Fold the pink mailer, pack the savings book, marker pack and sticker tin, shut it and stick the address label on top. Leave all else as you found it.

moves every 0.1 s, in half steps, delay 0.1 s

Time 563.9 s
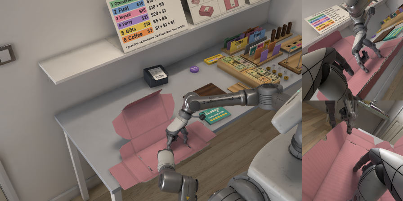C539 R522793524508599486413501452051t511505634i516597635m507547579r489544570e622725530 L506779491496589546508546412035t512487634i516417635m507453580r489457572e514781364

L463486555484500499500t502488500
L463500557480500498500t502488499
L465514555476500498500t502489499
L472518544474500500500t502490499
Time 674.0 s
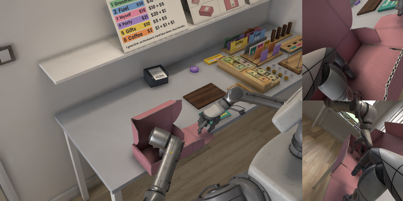C539 R561785538472595489416470455031t513519634i516583635m507547580r489544571e672740516 L501793515500600501508501400019t515474633i516425635m507453580r489457571e490761405

R515502429 Lt498511502
R463502448
R436502492
R437500532498498498500 Li498486501
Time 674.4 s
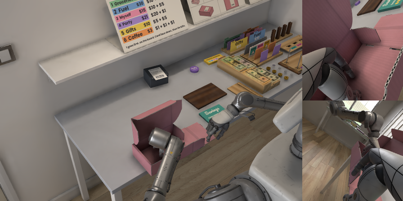C539 R561785526473595486416470454031t513519634i516583635m507547580r489544571e672742514 L501793515500600501508501400018t515473634i516425636m507453580r489457571e490761405

R436500544503500492500 L497544492
R427502531507500489500
R419502507507500489500 Li498485501
R419500484505502490500
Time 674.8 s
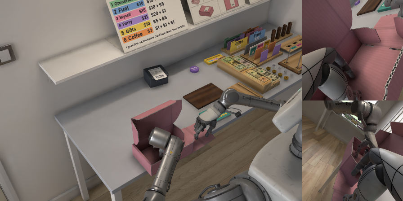C539 R548786533478597488415475453030t513519634i517582635m507547580r489544571e656742520 L501793515500600501508501400019t515474634i516425635m507453580r489457571e490761405

R431500462505502494500
R447500443 L497542492
R468500435 Li498484501
R487500441
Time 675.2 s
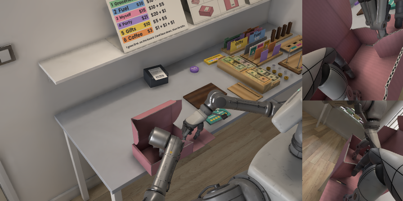C539 R535786524482598490414479453030t513519634i516582635m507547580r489544571e647744520 L501793515500600501508501400019t515474634i516425635m507453580r489457571e490761405

R505502494
R517502560
R538500594498500502500 L497542492
R564500588495500506500
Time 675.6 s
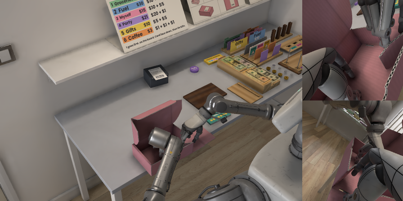C539 R537785527481598490414479453031t513519634i516583635m507547580r489544571e650742521 L501793515500600501508501400019t515473634i516424635m507453580r489457571e490761405

R588498568493500513500 Lt498512502
R604498550488500523500
R609498538483500529500
R607498534483500529500
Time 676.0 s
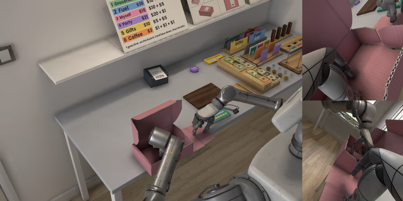C539 R556785540469594484418465455031t513519634i516583635m507547580r489544571e666742517 L501793515500600501508501400020t515473634i516422635m507453580r489457571e490761405

R574498525488500519500 Li499488501
R529500511493498507500 Lt498513501i499489501
hold
Li499490501
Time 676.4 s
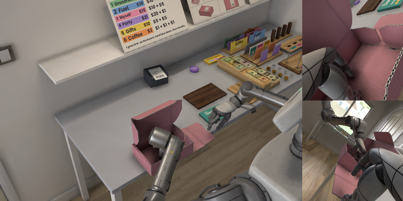C539 R568784544458588478423453458031t513519634i516583635m507547580r489544571e672743514 L501793515500600501508501400020t515474634i516422635m507453580r489457571e490761405

hold
Li499491502
R498502500
hold
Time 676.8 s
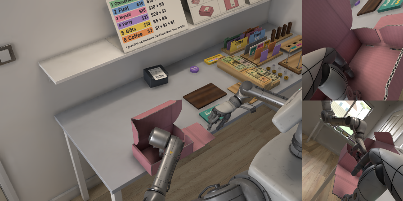C539 R568784544459588478423453458031t513519634i516583635m507547580r489544571e672743514 L501793515500600502508502400021t514475634i516423636m507453580r489457571e490761405

R498502500 Li500491501
hold
Lt498511502
hold
R498518498498500502500
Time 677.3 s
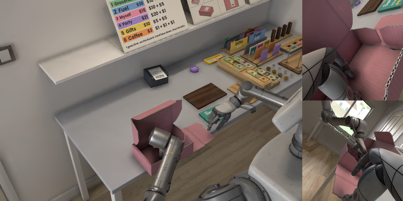C539 R568784544459588478423453458031t513519634i516583635m507547580r489544571e672743514 L501793515500600501508501400020t514474634i516423636m507453580r489457571e490761405

R494558495495500508500 Li500492500
R485576489493500511500 Li500493500
R464548477
R454504472500500502500 Li500495500
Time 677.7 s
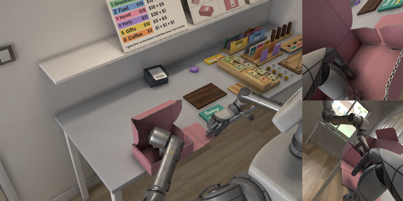C539 R564795541454585474426447459031t513519634i516583635m507547580r489544571e666750510 L501793515500600500508500400021t514474634i516422635m507453580r489457571e490761405

R464468479 Lt498511501
R478448494t500499500i500501500e506480517
R481440506496504500500 Li499496501
R481450514490508497500 Li499497501
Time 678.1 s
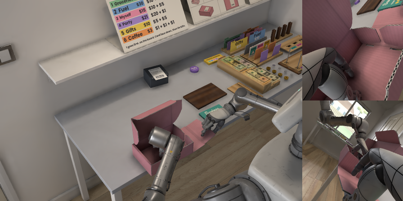C539 R558785540454585474425447461032t513517634i516584635m507547580r489544571e666747512 L501793515500600500508500400021t514475634i516422635m507453580r489457571e490761406

R482470518482516494500
R486488521477522492500 Li500497501
R490496521473524491500
R488496523473524491500 Li500498501
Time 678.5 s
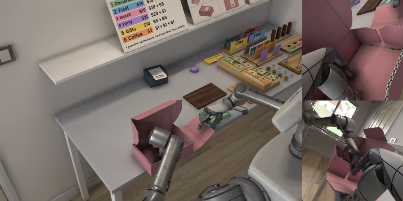C539 R556782543454583467418446480033t513517634i516584635m507547580r489544571e665746514 L501793516500600500508500400021t514475634i516422635m507453580r489457571e490761406

R488496523475524490500 Lt498510501
R488496521475524490500 Li500499501
R488496521475526490500
R488498521475526492500t500502500 Lt498509501
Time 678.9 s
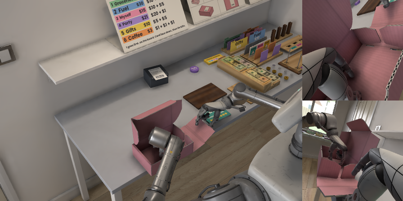C539 R554781548453579460413451505033t513517634i516584635m507547580r489544571e665745515 L501793516500600501508501400021t514475634i516423636m507453580r489457571e490761405

R488498521475526492500t500502501 Li500499501
R488498523473524489500t500499501i500504500
R486498525473522487500t499496500i500505500e492480517 Lt498508501
R481502526473520485500 Li500500501
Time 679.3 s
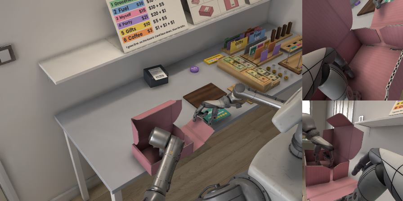C539 R551781553451573452413463531039t512513635i516588635m507547580r489544571e664743517 L501793516500600502508502400021t514475634i516423636m507453580r489457571e490761405

R477504528473520483500t500497499 Lt499507501
R477504528471520483500
R479504530473520483500t500501500 Li501500500
R479504530473518483500 Lt499506501
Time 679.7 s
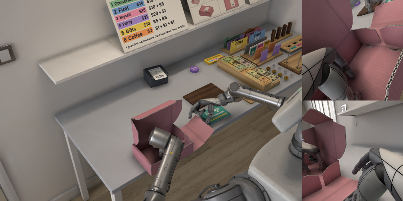C539 R547781558452568444415479548042t512510634i516589635m507547580r489544571e659739521 L501793516500600502508502400021t514475634i516423636m507453580r489457571e490761405

R477506530473518483500t500503500
R480504524477516486500 Lt499506501
R489502513487510491500t500503500 Li500501499
Rt500503500 Lt499505501
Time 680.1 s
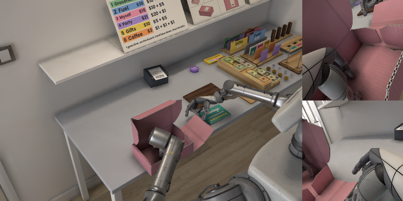C539 R544782563452563438419495558041t512511634i516589635m507547580r489544571e654736524 L501793516500600501508501400021t514475634i516423636m507453580r489457571e490761405

Li500502500
Rt500503500
R492502497496504500500t500498500i500505500 Lt499505502
R478508496488516499500t499494500i500508500 Lt499504502i501503500
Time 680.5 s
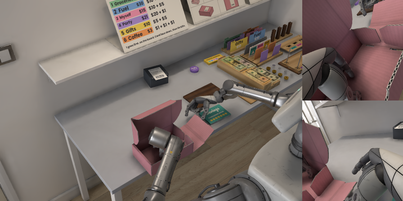C539 R544782563452562439420496559041t512512634i516590635m507547580r489544571e654736524 L501793516500600501508501400021t514475634i516422635m507453580r489457571e490761405

R463514487482524496500t499497500i500503500
R454516472484524497500t499496500i500503500e500500500 Li501504500
R450516457490524497500i500501500 Lt499504501
R453514443494524499500i500501500 Li501505500
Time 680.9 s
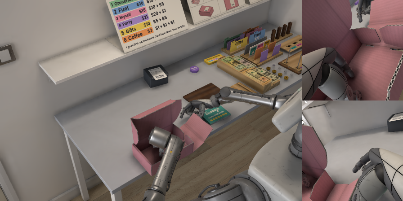C539 R536785558443557441430505572050t511506634i516595635m507547580r489544571e654736524 L501793516500600500508500400021t514475634i516422636m507453580r489457571e490761405

R460508438498524502500e518524482
R473498443500526502500e520564454 Li501505500
R484490454500530502500t500499500i500501500e515596425
R487486463496534498500e500602416 Li501506500
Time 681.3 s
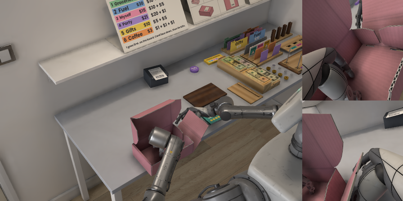C539 R530785548433557452445505583050t511506634i516595635m507547580r489544571e658747516 L501793516500600501508501400021t514475634i516423636m507453580r489457571e490761405

R485488466493534493500 Li501506499
R488492477495524493500 Lt500503501
R493496489496512498500
Li501507499
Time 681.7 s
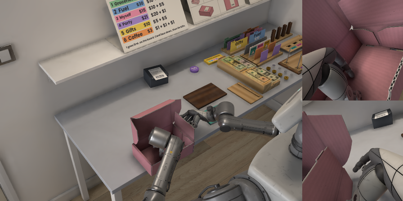C539 R528783544428558461459510591050t511505634i516596635m507547580r489544571e656759505 L501793516500600501508501400021t514475634i516423636m507453580r489457571e490761405

Lt500503501
Ri500498500 Li501507499
R498500496502502500500t501504500i500495500 Lt500502501
R499498492506502501500t501507500i500491500
R501496490506504501500t502510500i500490500 Li501508499
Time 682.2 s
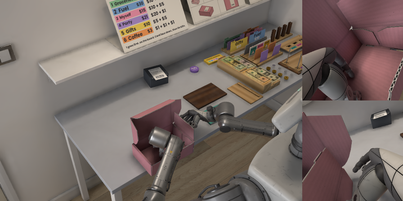C539 R528783544427558462460509591048t511506634i516593635m507547580r489544571e656760504 L501793516500600500508500400021t514475634i516423635m507453580r489457571e490761406

R501496492506504501500t502511500i500494500 Lt500501501
R501498492506504501500t500501500i500498500
R501498490506504501500t500510499i501488499m500500499r500500499
R501498490506504501500t501521497i502476496m500500496r500500497 Li501509499
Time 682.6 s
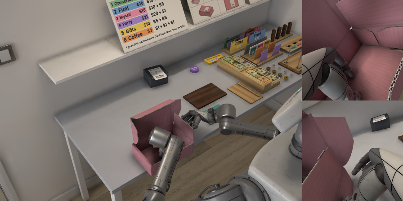C539 R529782542426559467462505592035t513515634i516585635m507547580r489544571e656763500 L501793516500600500508500400021t514475634i516423636m507453580r489457571e490761406

R501498490506504501500t502530494i504469492r500500497
R501498490510504501500t499497501i499508501m500500502r500500501 Lt500501500
R501496490516502503500t497484503m500500502
R499492490525502508500t496476504m500500502 Li502510498
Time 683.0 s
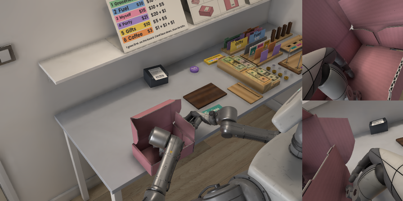C539 R530781541425560472464499593009t516533632i518568633m507547578r489544570e657766495 L501793516500600501508501400021t514475634i516423636m507453580r489457571e490761405

R501492490533502511500t497483501m500500501 Lt500500501
R499490488537502511500t498487500i500502500 Lt500499501
R497492488537502511500t498489500
R497492488537502513500 Li499497501
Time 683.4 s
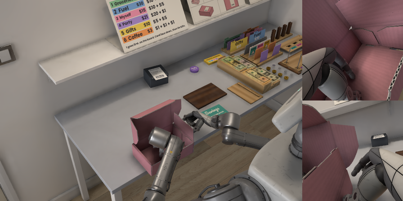C539 R531779540421560487466474590032t513516634i516582635m507547580r489544571e656773484 L501793515500600499508500400015t515473633i518432634m507453580r489457571e490761406

R497494488537502513500t499494500 Li499493501
R497494488535504513500 L497542492i498491502
R497494488535504513500 Li498490502
R495496489533496513500t501504500 Li498489502
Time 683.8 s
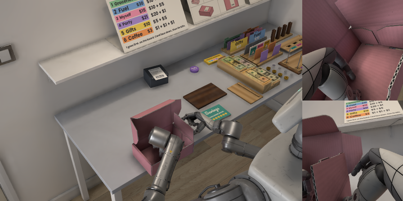C539 R531776538416554504470449581036t512513634i516583635m507547580r489544571e652780470 L501793515500600499507499400014t515472633i518431634m507453580r489457571e489761406

R493498489529488509500 Lt499504501i497488502
R491500493526480504500t501505500 Li497487502
R490500495522472502500t501505500 Lt499505502i497486503
R490500497518468500500 Lt499505502i497484502
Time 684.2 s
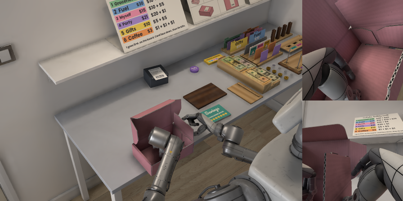C539 R531775536413550504463431562034t513515634i516583635m507547580r489544571e656777475 L501793515500600500507500400014t515472633i517430634m507453580r489457571e489761406

R490500497518466498500t500501500i500499500 Li497483502
R490500495518466498500t500509499i501490499m500500498r500500499 Lt499506502i498482502
R492500495518466496500t501519497i502480497m500500496r500500497 Li498483502
R492500495518466496500t502525495i503475494 Lt499507502
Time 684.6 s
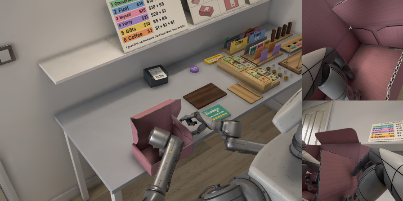C539 R530775535415552490449425542025t514521634i516577635m507547578r489544570e661767492 L501793515500600500508500400017t515472634i516426635m507453580r489457571e489761405

R490500495518464496500t501520496i502485496m500500497r500500497 Li498484502
R489502493518464496500t500507499i501499500m500500497r500500497e486450567 Lt498508501
R487500491518466496500t499500500i500507502
R487500489518466496500t498496501i499509503m500500499r500500499 Li499484501
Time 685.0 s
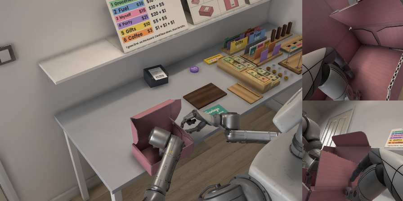C539 R529775534420556479441422520006t516533632i518564631m507547574r489544567e659757506 L501793515500600500508500400018t515473634i516425635m507453580r489457571e489761405

R489502487518464496500t498491502i499514504m500500502r500500503
R489504489519466494500t498488502i499516503m499501504r500500505 Lt499508501i499483501
R491506491521466494500t498489501i499513502r500500505
R493506491521466494500t498491501i499510501m500500502
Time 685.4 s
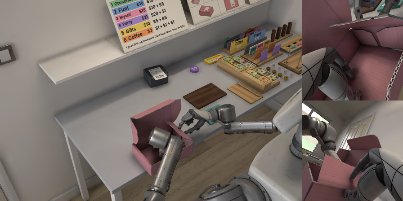C539 R528775532428562469437423494024t514523634i517578635m507547577r489544570e653748516 L501793515500600501508501400018t515473634i516424635m507453580r489457571e490761405

R495504491521466494500t499496500i499506500m500500502 Lt498509502
R495504491521466494500t500499500 Lt498510502
R495504493521466492500t500502500m500500502
R493506493520476484500i501499500
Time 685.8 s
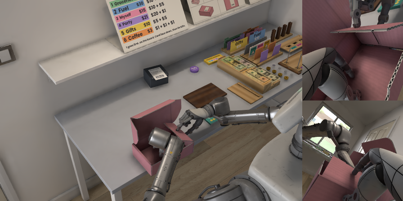C539 R528776530438569462439428468034t513517634i515587635m506548579r489544571e645740523 L501793515500600501508501400019t515473634i516423636m507453580r489457571e490761405

R491508493520488474500t500501500i501497501 Lt498510501
R489508493521496470500i502496501
R489508493523500468500 Lt498510501
R489510493523500466500i501496500 Lt498510501i498486501
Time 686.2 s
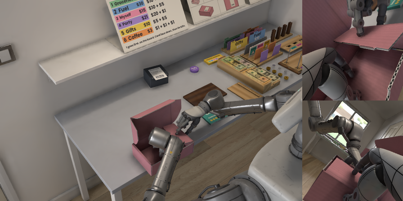C539 R527777529455583469431445453032t513519634i516586636m507547580r489544571e641728530 L501793515500600501508501400019t515473634i516423635m507453580r489457571e490761405

R489512493523498466500t500504499i501494499
R488512495523498468500t501511498i501488498m500500497r500500497 Li498487501
R488510495521500468500t500499500i500499500m500499500r501500500 Lt498511502i499487501
R492506497514500477500m500500501r500500501 L497542492
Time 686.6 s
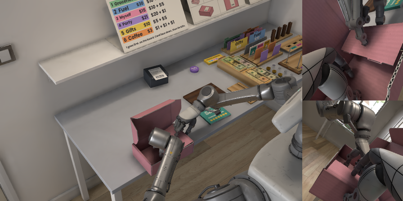C539 R526781528479597485420474446026t514522633i517579635m507547578r489544570e634714535 L501793515500600501508501400020t515474634i516423635m507453580r489457571e490761405

R494504497507500491500t499496501i499504500m500500502
R498504500i499503500 Li499488501
hold
Rt500501500
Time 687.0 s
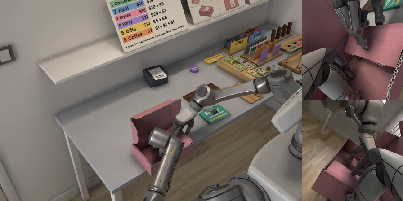C539 R526781528483598488419479445032t513518634i516583635m507547580r489544572e632711536 L501793515500600501508501400019t515473634i516423635m507453580r489457571e490761405

hold
Rt500502500i500501500 Li499489501
R500504500502500498500t501505500i501500500
R502506500502500496500
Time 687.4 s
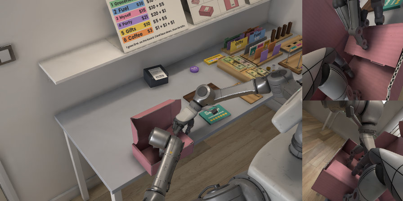C539 R526781528483598489419480445030t513520634i516584635m507547580r489544572e632711536 L501793515500600501508501400019t515473634i516423635m507453580r489457571e490761405

R504508500503500494500t501505500
R506508501503500492500i500495500r500500499 Li499490501
R506508501505500492500t500506499i500492500m500500498r500500498
R504508500505500494500t500505499i501490499m500500497r500500497 Lt498512501
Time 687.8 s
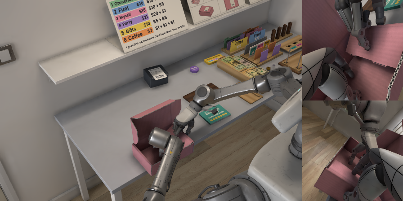C539 R527782528487599491418484445026t514525634i516585636m507547580r489544571e631709537 L501793515500600501508501400019t515473634i516423635m507453580r489457571e490761405

R504510502505500492500t500505499
R506512505507500491500t500504499i501491499m500500498r500500498
R504512504507498491500t500503499 Li499491501
R504510504507498491500t500502499
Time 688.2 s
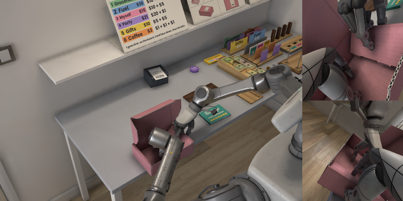C539 R528784528492600495418491444019t515530633i516581635m507547577r489544568e629706537 L501793515500600501508501400020t515474634i516423635m507453580r489457571e490761405

R504510504507500491500t499502500i501492499
R504510504507500491500t499502500i501492499
R500506502505500492500t499501500 Li499491502
Rt500502500i501493499
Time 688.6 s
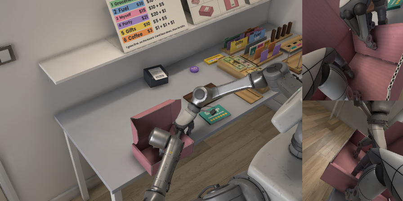C539 R529785529498600499418498443015t516532633i516578635m507547576r489544568e626703538 L501793515500600501508501400020t515474634i516423635m507453580r489457571e490761405

Rt500502500i501493499 Lt498511502
R500500500t500502500
Rt500501500i501493499
R500502502t500501500 Li499491501
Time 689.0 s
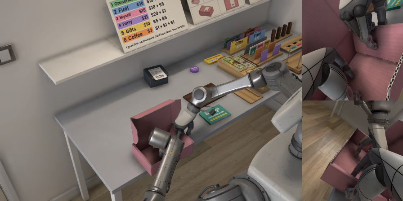C539 R529785529499600499418499443013t516533633i516577635m507547576r489544568e626703538 L501793515500600502508502400019t515474634i516424636m507453580r489457571e490762405

Rt500501500i501493499
R500502502t500502500
hold
R500506504500500498500 Li499491500
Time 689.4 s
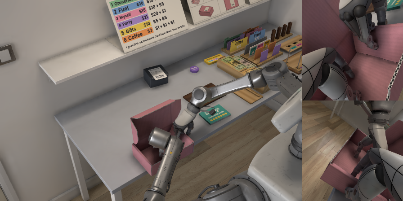C539 R529785529499600499418499443012t516534633i517576635m507547576r489544568e626703538 L501793515500600501508501400019t515474634i516424636m507453580r489457571e490761405

R501512506502500496500t499502499
R499514506505500494500t499502499i500493499 Lt498511501
R499516506t499502499
R497518506503500494500t499502500 Li499493501
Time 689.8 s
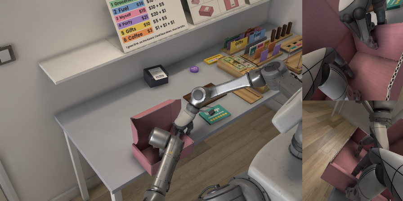C539 R529786529501600502418502443011t516534633i517573635m507547574r489544568e624702538 L501793515500600501508501400019t515473634i516423635m507453580r489457571e490761405

R497518506503500494500t500504500
Rt500506499i501495500m500500503r500500499 L497544492
Rt500508498i500494499m500500503 Li499494501
R501514506t501510497i501493499
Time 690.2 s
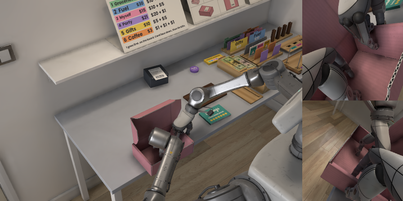C539 R528786529503600504418505443009t516534633i517570634m507548572r489544567e622701537 L501793515500600501508501400020t515474634i516423635m507453580r489457571e490761405

Rt501511497i501492498m500500503r500501499
Rt501512496i501492498m500499502
R501512506t501514496i501491498r500501498 Li500495502
Rt501515496
R501510506t501516495i501490497 Lt498511502
